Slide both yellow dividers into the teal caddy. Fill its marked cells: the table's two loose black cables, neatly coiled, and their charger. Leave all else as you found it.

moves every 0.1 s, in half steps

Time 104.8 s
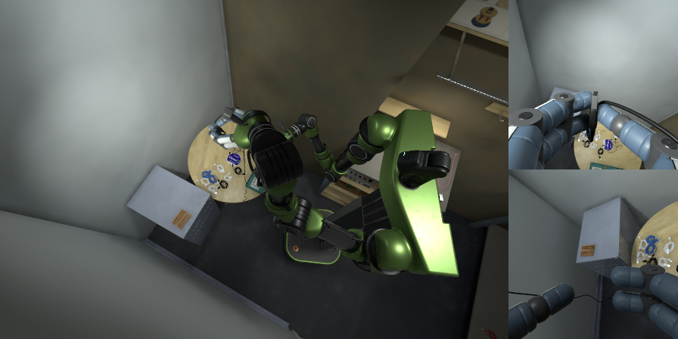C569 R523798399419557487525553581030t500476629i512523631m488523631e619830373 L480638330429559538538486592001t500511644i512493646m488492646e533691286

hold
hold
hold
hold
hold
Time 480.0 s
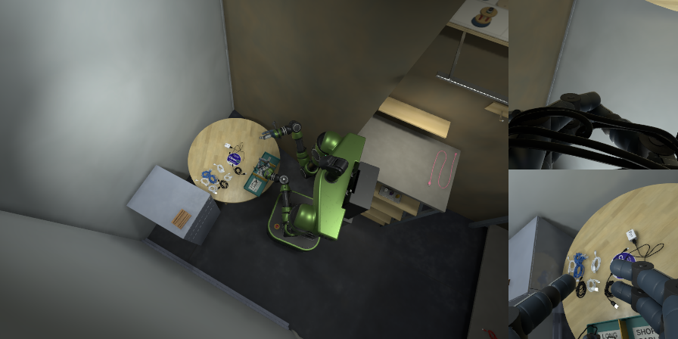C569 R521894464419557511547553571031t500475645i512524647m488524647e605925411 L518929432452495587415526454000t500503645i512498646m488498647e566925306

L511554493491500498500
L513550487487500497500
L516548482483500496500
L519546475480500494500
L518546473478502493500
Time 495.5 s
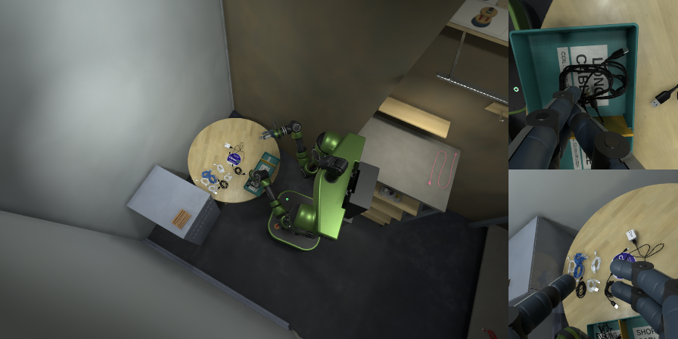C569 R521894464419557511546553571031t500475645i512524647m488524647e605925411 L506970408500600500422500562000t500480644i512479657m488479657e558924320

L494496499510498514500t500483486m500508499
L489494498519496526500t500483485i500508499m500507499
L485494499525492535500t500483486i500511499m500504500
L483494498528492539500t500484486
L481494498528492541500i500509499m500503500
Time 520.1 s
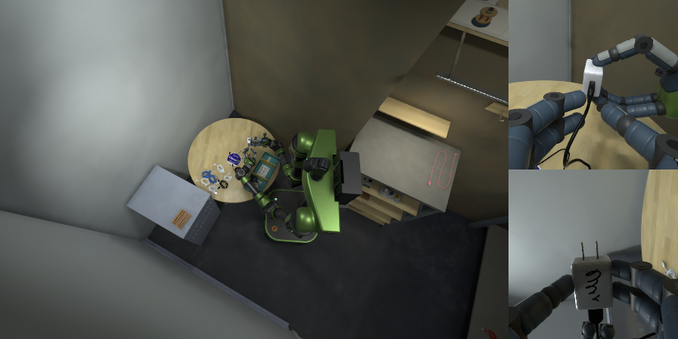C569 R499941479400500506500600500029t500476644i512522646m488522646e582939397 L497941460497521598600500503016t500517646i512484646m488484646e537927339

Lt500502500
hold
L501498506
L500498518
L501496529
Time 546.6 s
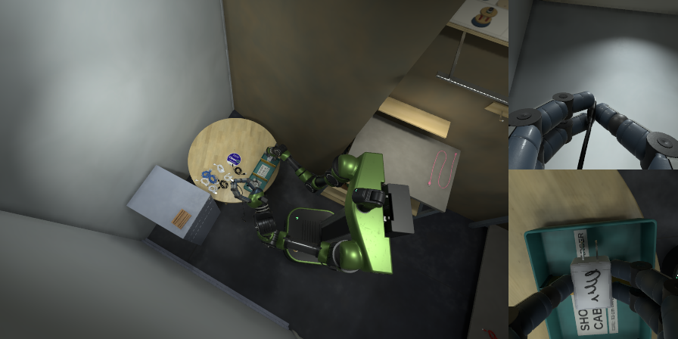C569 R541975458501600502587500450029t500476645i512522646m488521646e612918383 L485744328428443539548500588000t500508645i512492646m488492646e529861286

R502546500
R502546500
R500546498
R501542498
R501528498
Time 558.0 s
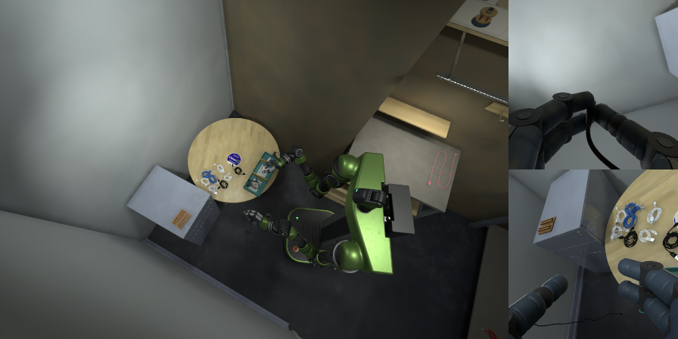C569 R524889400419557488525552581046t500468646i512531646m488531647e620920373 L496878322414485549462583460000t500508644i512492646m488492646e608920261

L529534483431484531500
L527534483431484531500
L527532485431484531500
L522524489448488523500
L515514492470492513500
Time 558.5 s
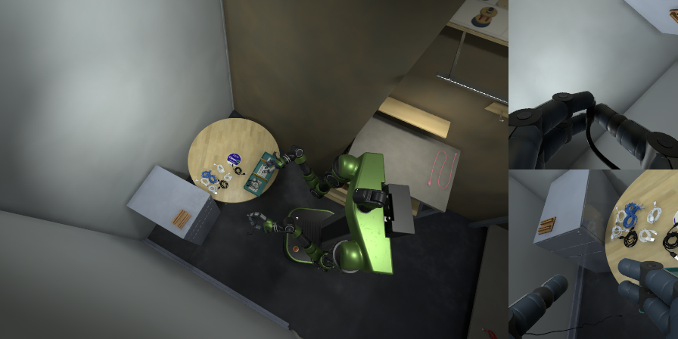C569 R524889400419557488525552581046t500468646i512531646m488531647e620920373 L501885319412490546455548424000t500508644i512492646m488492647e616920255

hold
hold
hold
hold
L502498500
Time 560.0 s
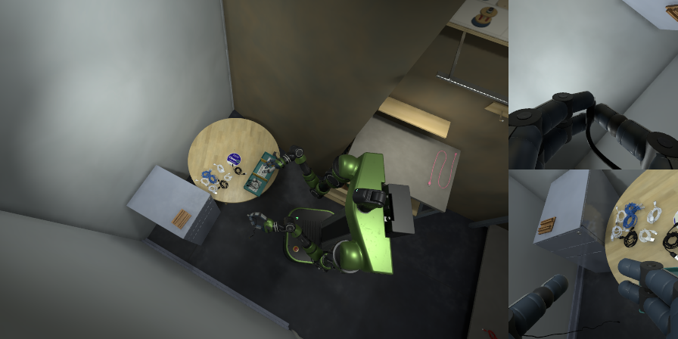C569 R524889400419557488525552581046t500468646i512531646m488531647e620920373 L501886319412490546455545423000t500508644i512492646m488492647e616920255

hold
hold
hold
hold
hold
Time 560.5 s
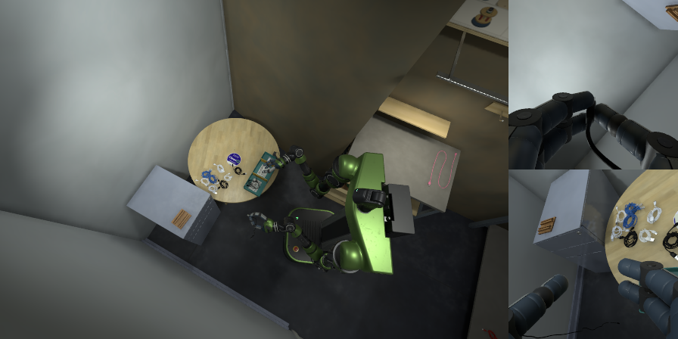C569 R524889400419557488525552581046t500468646i512531646m488531647e620920373 L501886319412490546455545423000t500508644i512492646m488492647e616920255

hold
hold
L503502493467480518500
L503506487432462535500
L505512485401446542500
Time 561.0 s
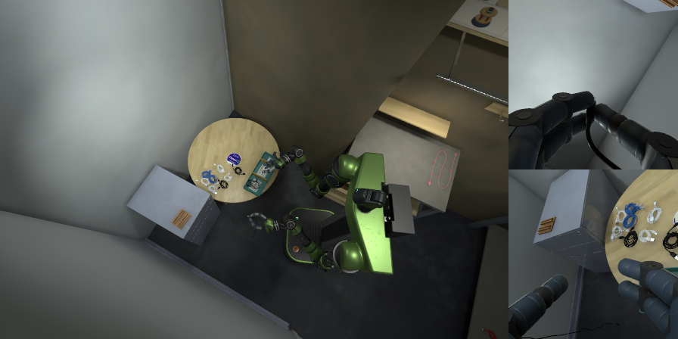C569 R524889400419557488525552581046t500468646i512531646m488531647e620920373 L501886317407489536462522410000t500508644i512492646m488492647e615920255

L507518484387442537500t500481490i500514493m500516492
L508524484382440524500t500479488i500516492m500518491
L512530481378442514500t500477487i500518491m500520490
L514536480377442502500i500517491
R501498498 L515542478379444494500
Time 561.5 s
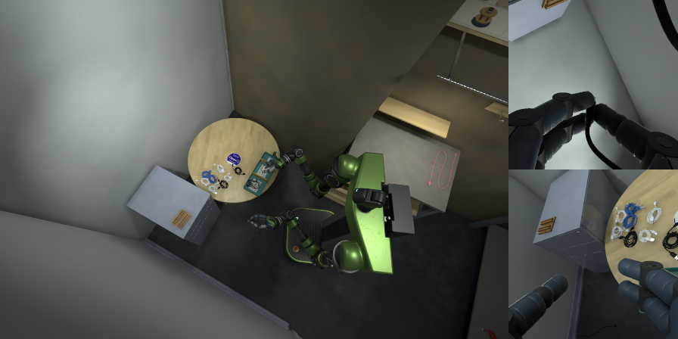C569 R524889400419557488525552581046t500468646i512531646m488531647e620920373 L503893313400494503501439421000t500507644i512492646m488492646e612920259

L519548475381442485500
L522554472384442478500
L524560472386440471500
L528564471390440469500
L532570470393436466500t500482491i500513494m500515493
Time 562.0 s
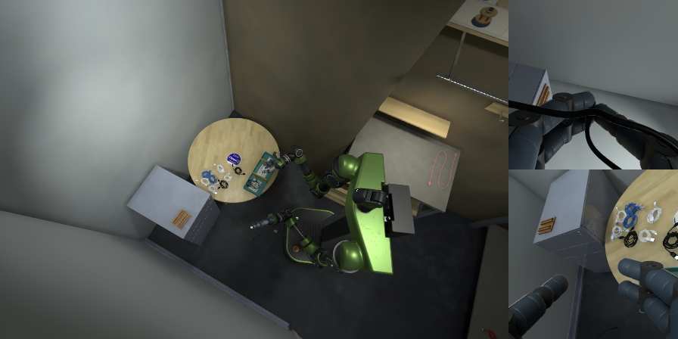C569 R524889400419557488525552581046t500468646i512531646m488531647e620920373 L507905307407498463504400496000t500507644i512492646m488492647e611920260

L534576469397434465500t500484492i500512495m500514494
L536580469403430461500
L538586470408426458500
L541588472417422452500t500482490i500514493m500516492
L541590474424420446500t500479488i500516492m500518491
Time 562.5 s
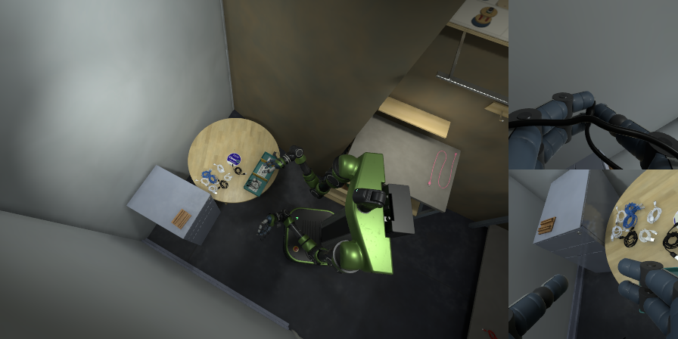C569 R524889400419557488525552581046t500468646i512531646m488531647e620920373 L515921300431484429468419549000t500507644i512492646m488492647e608920265

L540590476437418435500t500477487i500518491m500520490
L538592479450416426500
L537590481466414418500
L537590483481414412500t500478487
L536586485501416407500
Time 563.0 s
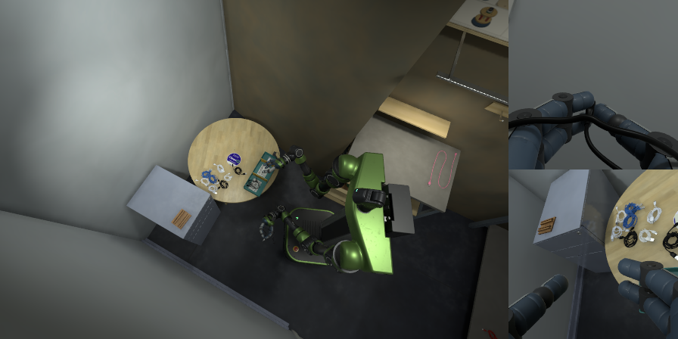C569 R524889400419557488525552581046t500468646i512531646m488531647e620920373 L523941295473479406410471533000t500507644i512492646m488492647e598917279

L536584487515418406500
L535580492532418408500
L534578496544418409500
L531574501558418416500
L531570503568418422500
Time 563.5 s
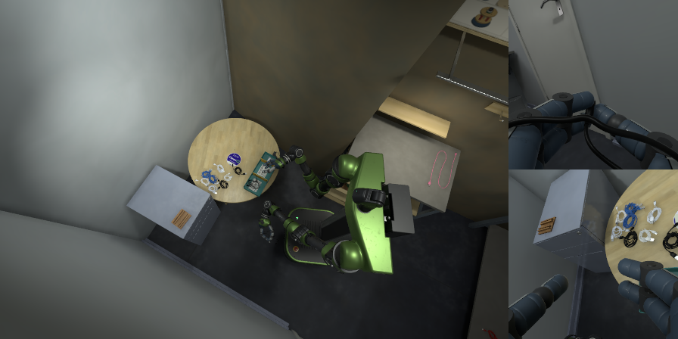C569 R524889400419557488525552581046t500468646i512531646m488531647e620920373 L533960294530502405413542474000t500507644i512492646m488492647e581907295

L529564510577416433500
L528558514583412443500
L524548521584404455500
L520540524582396464500
L513526530574388472500
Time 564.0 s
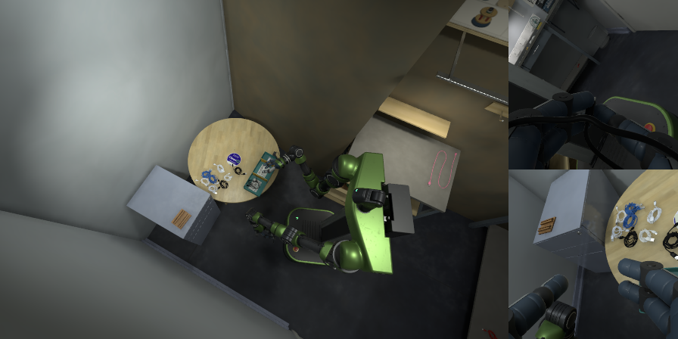C569 R524889400419557488525552581046t500468646i512531646m488531647e620920373 L539971298581522445456584468000t500507644i512492646m488492647e563899292

L508512533564380477500
L502496536554376477500
L496482536547372472500
L491470531545374471500
L484460528545374471500
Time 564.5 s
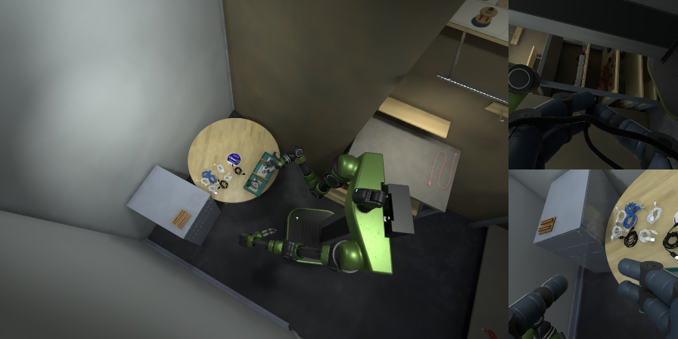C569 R524889400419557488525552581046t500468646i512531646m488531647e620920373 L540970308593509535496599485000t500507644i512492646m488492647e561904272

L481450523546376477500
L476442520548376485500
L475434514544376502500
L472430511537376516500
L470426505518376531500
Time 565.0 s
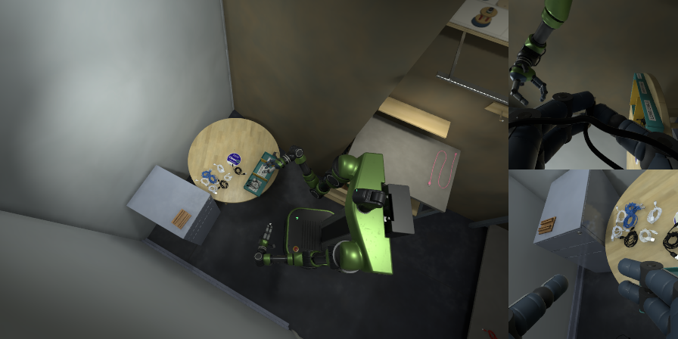C569 R524889400419557488525552581046t500468646i512531646m488531647e620920373 L533956314526481595496598520000t500507644i512492646m488492647e595919258

L472426503497378540500
L472430496473382543500
L473434492457388543500
L478438487455406537500
L484444483460424532500
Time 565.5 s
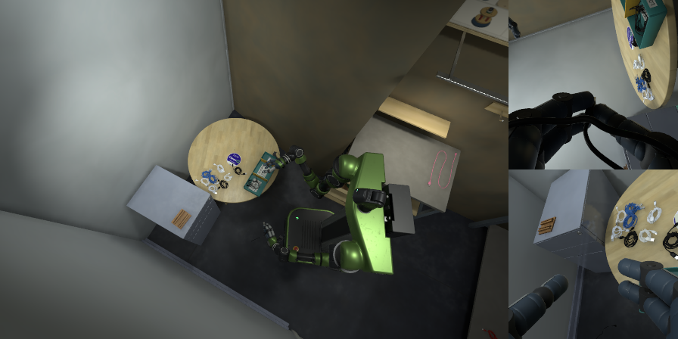C569 R524889400419557488525552581046t500468646i512531646m488531647e620920373 L526946314460499592466593486000t500507644i512492646m488492647e638916255

L488452484470440528500
L489460488475448526500
L491466490480456527500
L494470491483460531500
L496476491482464535500
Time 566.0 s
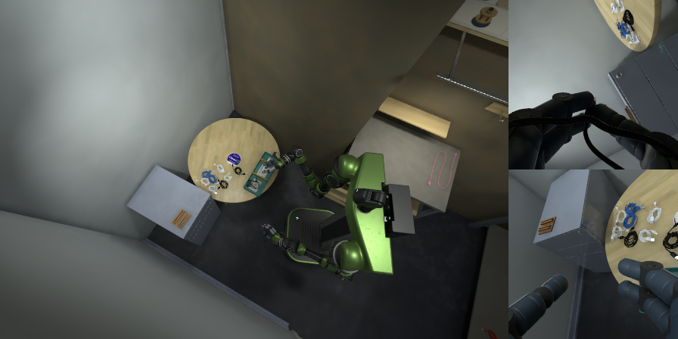C569 R524889400419557488525552581046t500468646i512531646m488531647e620920373 L522939311427504568460579453000t500507644i512492646m488492647e646912242

L496480493481466540500
L494484491472466546500
L493486489461462552500
L494484491461462550500
L499484494472474537500
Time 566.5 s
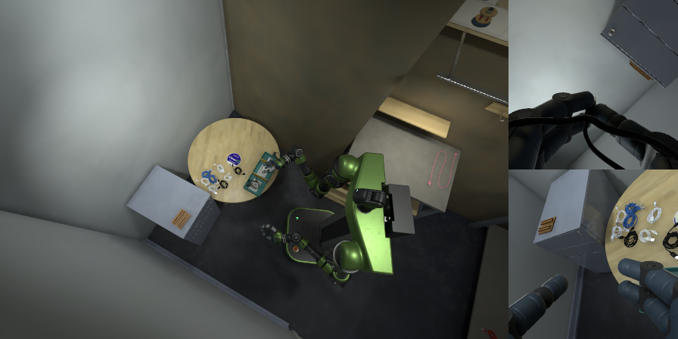C569 R524889400419557488525552581046t500468646i512531646m488531647e620920373 L521936309413492549454550426000t500507644i512492646m488492647e637913234

hold
Lt500479488i500517492m500519491
Lt500485492i500512494m500514493
L502500500500498500500
hold
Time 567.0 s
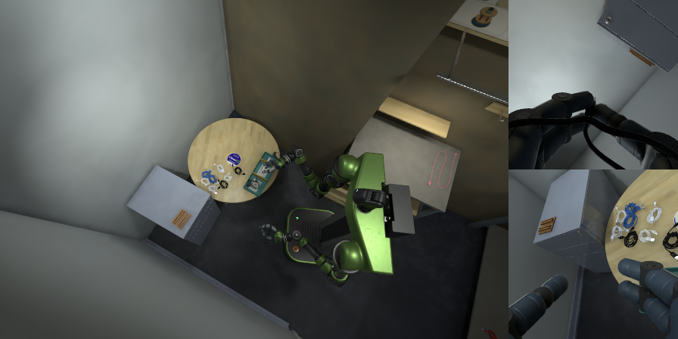C569 R524889400419557488525552581046t500468646i512531646m488531647e620920373 L521935308412489546454545423000t500507644i512492646m488492647e634914234

hold
hold
hold
hold
hold
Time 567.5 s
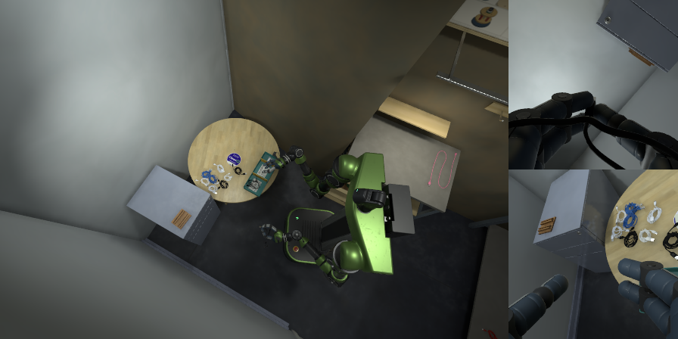C569 R524889400419557488525552581046t500468646i512531646m488531647e620920373 L521935308412489546455545423000t500507644i512491646m488492647e634914234

hold
hold
hold
hold
hold
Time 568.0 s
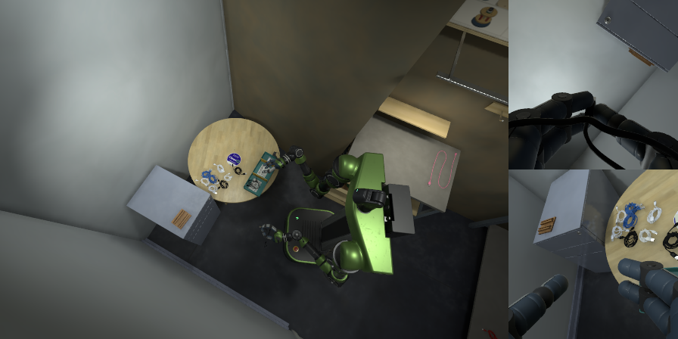C569 R524889400419557488525552581046t500468646i512531646m488531647e620920373 L521935308412489546455545423000t500507644i512491646m488492647e634914234

hold
hold
hold
hold
hold
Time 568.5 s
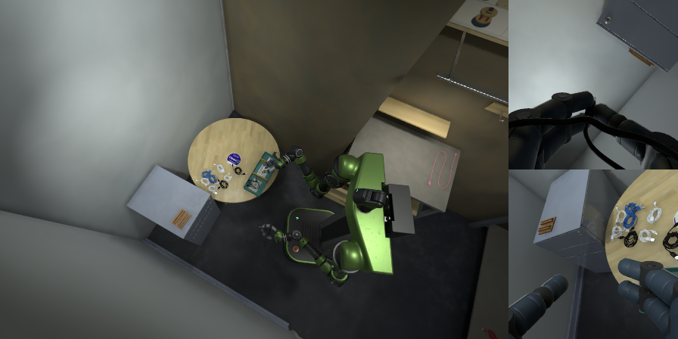C569 R524889400419557488525552581046t500468646i512531646m488531647e620920373 L521935308412489546455545423000t500507644i512491646m488492647e634914234

hold
hold
hold
L499500494465480518500
L498500490430460535500
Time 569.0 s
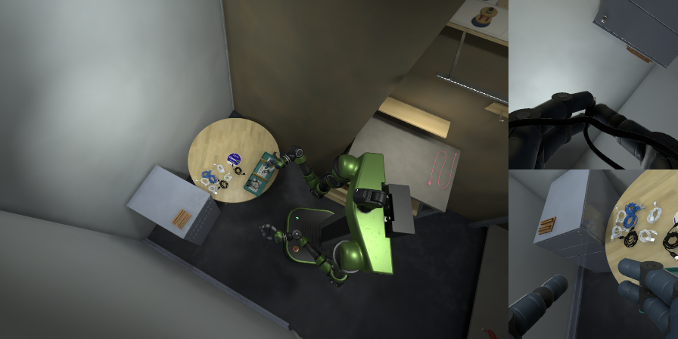C569 R524889400419557488525552581046t500468646i512531646m488531647e620920373 L521936308411489544456541421000t500507644i512491646m488492647e633914234

L498500490401444542500
L500498490389440536500t500482491i500514494m500516493
L500500490383438526500t500480489i500516492m500518491
L499502488380440514500t500478487i500518491m500520490
L501504485377440502500
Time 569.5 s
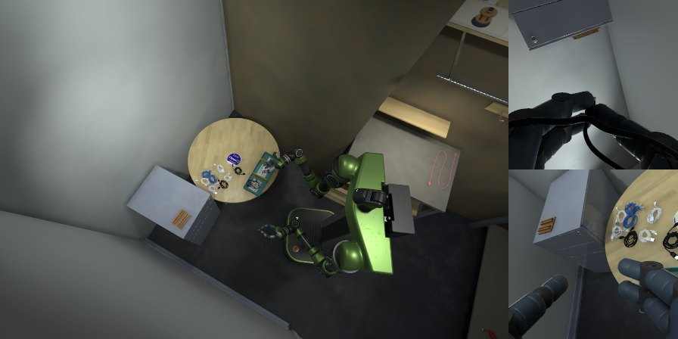C569 R524889400419557488525552581046t500468646i512531646m488531647e620920373 L520936305401491510495454412000t500507644i512492646m488492647e620919246

L500506484379440494500
L502506483379440483500
L504508483381440477500
L506508482384438472500
L506510482385436467500
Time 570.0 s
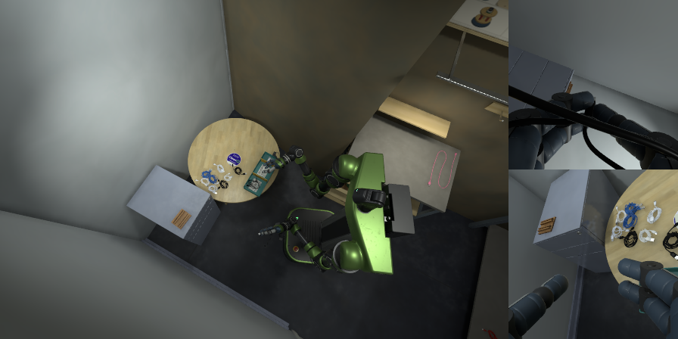C569 R524889400419557488525552581046t500468646i512531646m488531647e620920373 L520938301404497471509402481000t500507644i512492646m488492647e615920254

L508510482389432465500
L510512481392428462500
L514516482398424460500t500483492i500514494m500516493
L515520484403420455500t500485493i500512495m500514494
L517526486413416447500
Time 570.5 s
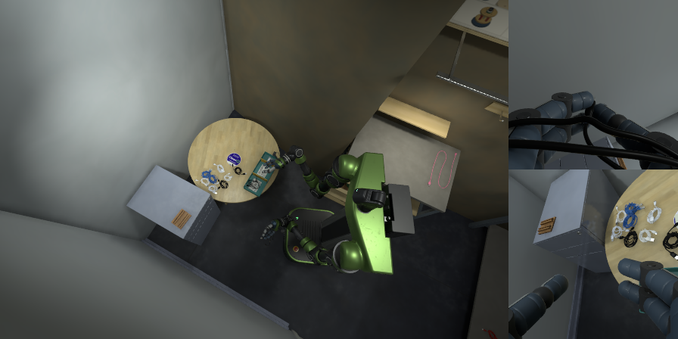C569 R524889400419557488525552581046t500468646i512531646m488531647e620920373 L523942296430484430470418549000t500507644i512491646m488491647e608920264

L518530488424412438500t500482490i500514493m500516492
L518536490439410426500t500480489i500516492m500518491
L519540492455410416500t500478487i500518491m500520490
L521544493476410407500
L521548495492412403500
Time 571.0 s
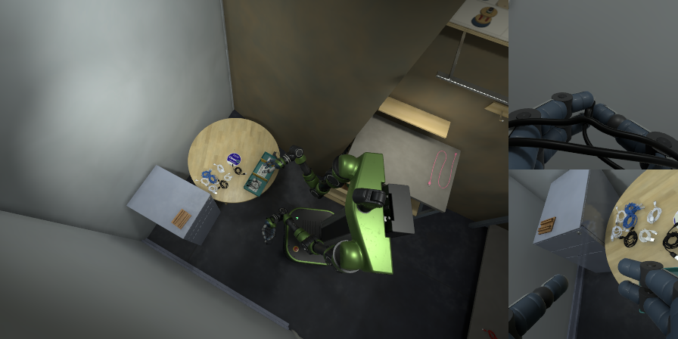C569 R524889400419557488525552581046t500468646i512531646m488531647e620920373 L527950293474479406409473531000t500506644i512492646m488492647e598916280

L522550497512414403500
L522550497526416403500
L523550501542416408500
L523550503553418413500
L522550507566418421500
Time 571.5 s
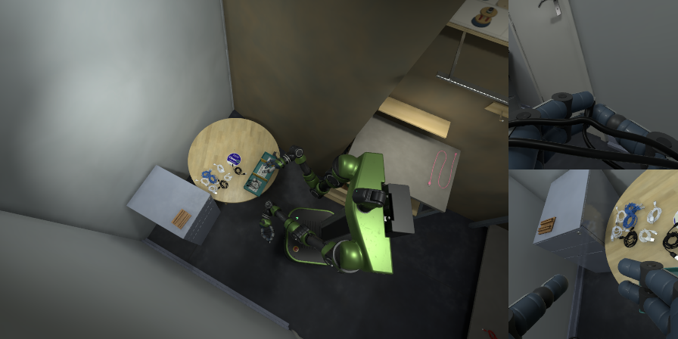C569 R524889400419557488525552581046t500468646i512531646m488531647e620920373 L533961293527501404411539475000t500506644i512492646m488492647e582907295

L523548511576416429500
L522546515583412441500
L521542520583408452500
L518536524580400463500
L515526529573392470500
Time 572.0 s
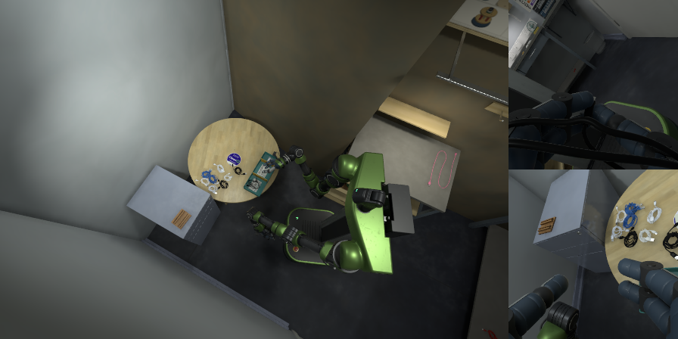C569 R524889400419557488525552581046t500468646i512531646m488531647e620920373 L539971298583523449458585469000t500506644i512492646m488492647e564899293

L512514532564384475500
L506500534556378476500
L500486533547376474500
L495474532543376471500
L488464527542378469500
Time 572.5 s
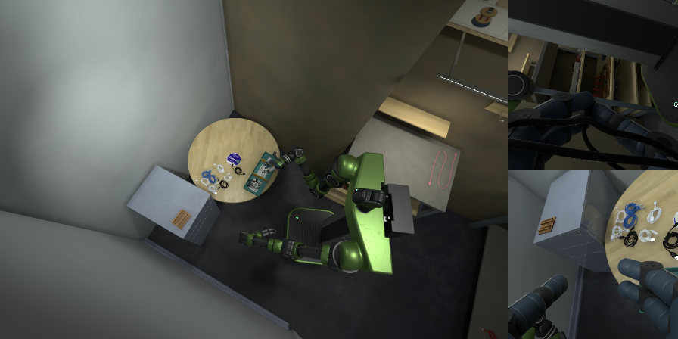C569 R524889400419557488525552581046t500468646i512531646m488531647e620920373 L540970308593509537497599485000t500506644i512492646m488492647e561903273

L483454525545378473500
L480446519549378480500
L477438518548380493500
L476434512541380509500
L473430508528378522500
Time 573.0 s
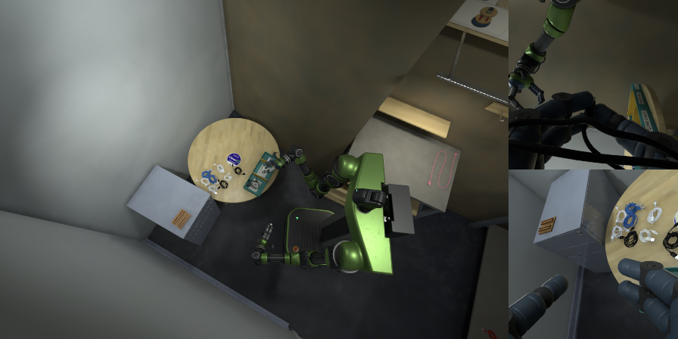C569 R524889400419557488525552581046t500468646i512531646m488531647e620920373 L534957314534481592500598520000t500506644i512492646m488492647e590918259

L472430503508378535500
L473430500487382540500
L476434493468390540500
L479440491457400537500
L482446486458416531500
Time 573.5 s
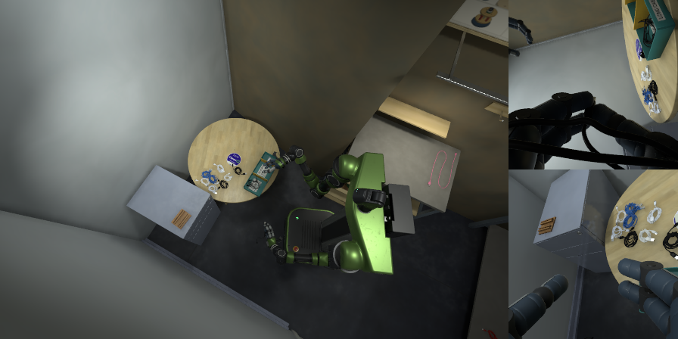C569 R524889400419557488525552581046t500468646i512531646m488531647e620920373 L526946314462496593466593490000t500506644i512492646m488492647e635917257

L487452487463432527500
L489458486471444525500
L491464488477452526500
L493468489482458527500
L494474491483462531500
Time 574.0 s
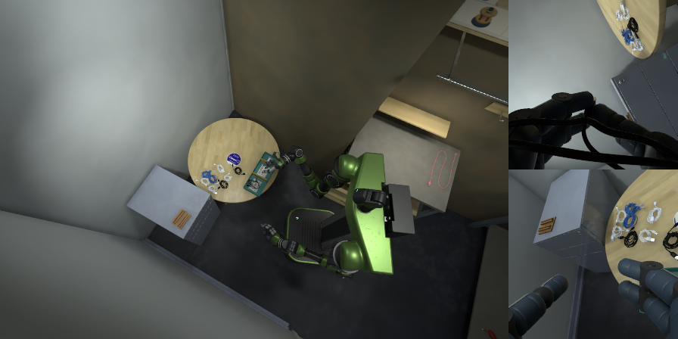C569 R524889400419557488525552581046t500468646i512531646m488531647e620920373 L523939311431504572460581457000t500506644i512492646m488492647e646913244

L496480493483466533500
L496482493480466538500
L496484491473464543500
L494484491463460552500
L496484491461462550500t500481489i500516492m500518491
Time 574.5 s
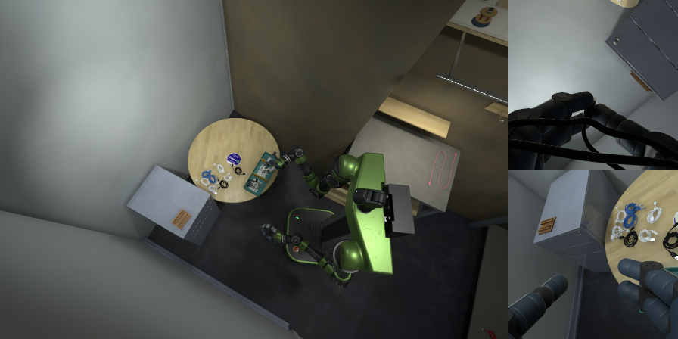C569 R524889400419557488525552581046t500468646i512531646m488531647e620920373 L521937309416495555454561436000t500506644i512492646m488492647e640913234

L499486494472474537500t500479488i500518492m500520490
hold
Lt500480489i500517492m500519491
Lt500485492i500512494m500515493
L500498500
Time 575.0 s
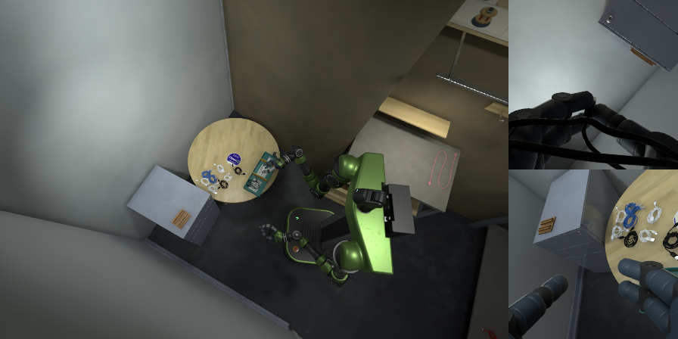C569 R524889400419557488525552581046t500468646i512531646m488531647e620920373 L521935308412488546454545424000t500506644i512491646m488491647e634914234

hold
hold
hold
hold
hold
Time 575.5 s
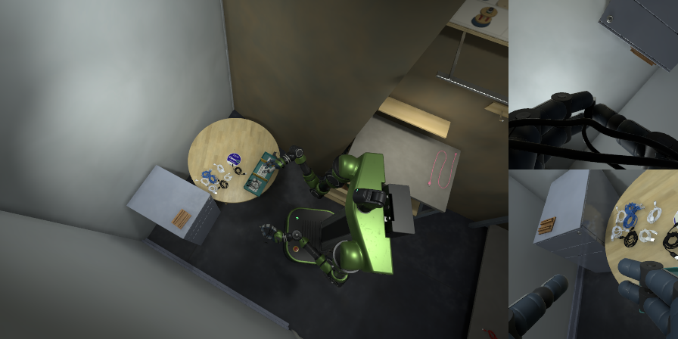C569 R524889400419557488525552581046t500468646i512531646m488531647e620920373 L521935309412488546454545424000t500507644i512491646m488491647e634914234

hold
hold
hold
hold
hold
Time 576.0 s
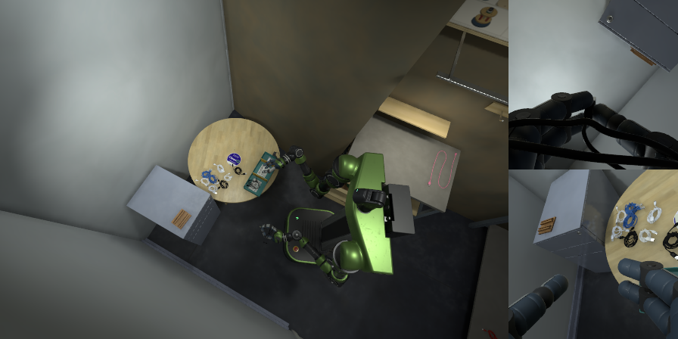C569 R524889400419557488525552581046t500468646i512531646m488531647e620920373 L521935309412488546454545424000t500507644i512491646m488491647e634914234

hold
hold
hold
hold
hold
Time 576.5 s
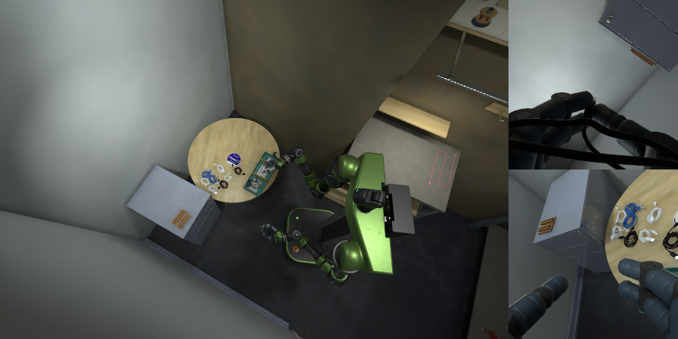C569 R524889400419557488525552581046t500468646i512531646m488531647e620920373 L521935309412488546454545424000t500507644i512491646m488491647e634914234

hold
hold
L499502494463478517500
L497502488428456534500
L497500488395442541500
L499498488385438533500t500483491i500515493m500517492
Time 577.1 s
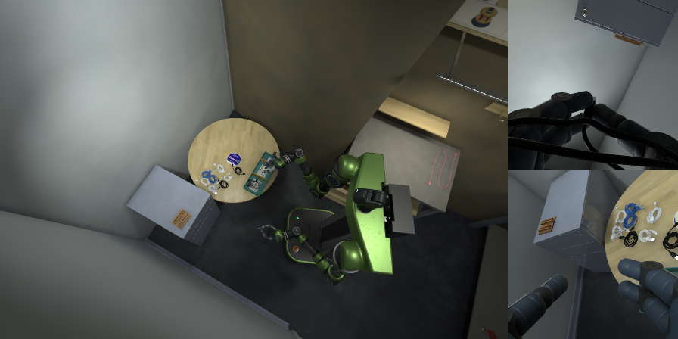C569 R524889400419557488525552582046t500468646i512531646m488531647e620920373 L520936307407488533465512407000t500507644i512491646m488491647e627917238

L499500488377438521500t500481489i500517492m500518491
L499504486375438511500t500478488i500518492m500520490
L501506485374440499500
L502506483374440491500
L504506483376440480500i500518491
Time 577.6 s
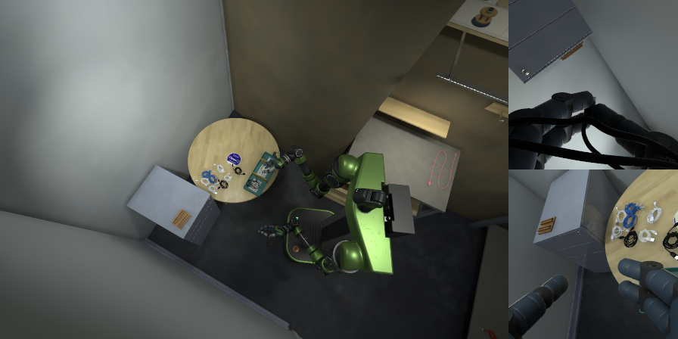C569 R524889400419557488525552581046t500468646i512531646m488531647e620920373 L519937303400496498504429429000t500506644i512491646m488491647e618920250

L504508483377440474500
L506508482380438469500
L508510480383434466500
L510512481386430463500
L512514481392426460500
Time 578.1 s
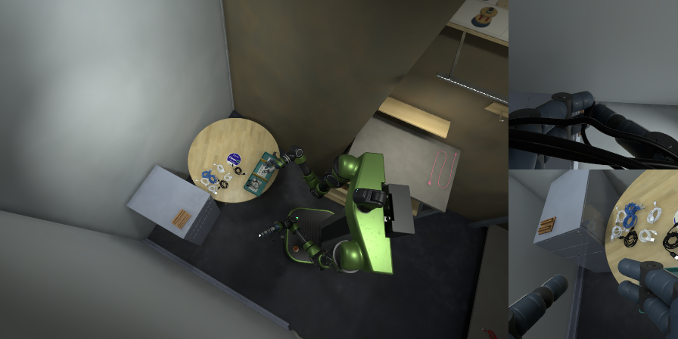C569 R524889400419557488525552581046t500468646i512531646m488531647e620920373 L521940299411497454498401511000t500506644i512491646m488491647e612920258

L514520482397422455500t500484491i500514493m500516492
L517524484404416449500t500485492i500513494m500515493
L517530486416412440500t500484492
L518534488428410429500t500482490i500515493m500517492
L518540490447410416500t500480488i500517491m500519490
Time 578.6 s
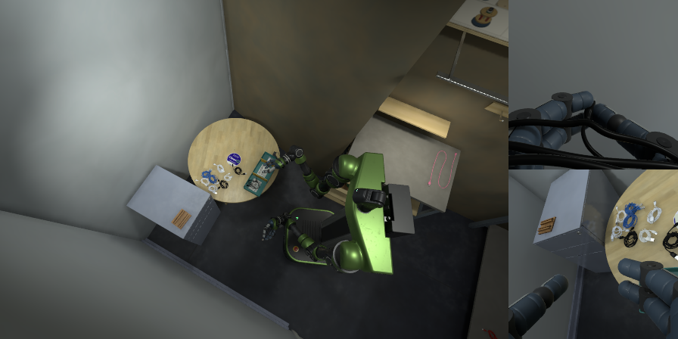C569 R524889400419557488525552581046t500468646i512531646m488531647e620920373 L524945295447480417442437552000t500506644i512491646m488491647e603919272

L520544491464410408500t500478487i500518491m500520490
L521546495485410403500
L522548497503412401500t500479488
L522550499522414400500
L525552500539414403500
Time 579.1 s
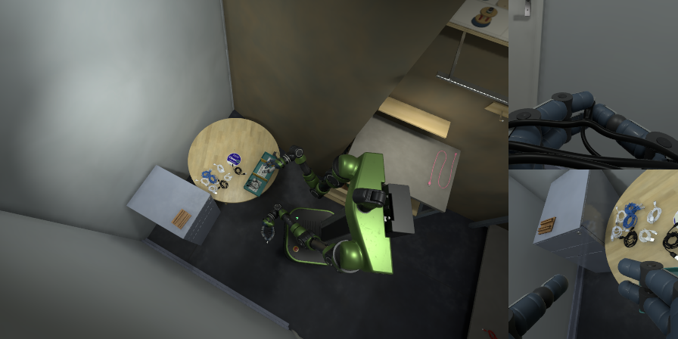C569 R524889400419557488525552581046t500468646i512531646m488531647e620920373 L530955293496488401400502503000t500506644i512492646m488491647e590912290

L525552502552416408500
L524552507564416415500
L523550511575414427500
L522548515582412437500
L522544522585406451500
